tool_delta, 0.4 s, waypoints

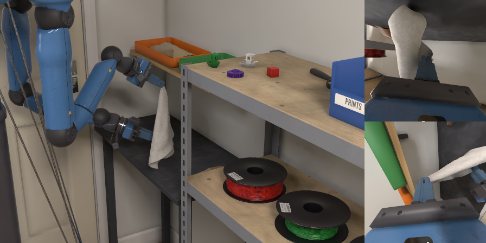R -83 558 1829, 71 55 44, -47 83 -30, 1. L -106 789 1862, 93 36 -2, 4 -6 100, 2. Base. Camera 899, 0 36 93, 100 0 0

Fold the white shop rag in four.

R502509501502494496499 L498515475499512515498 B500500500
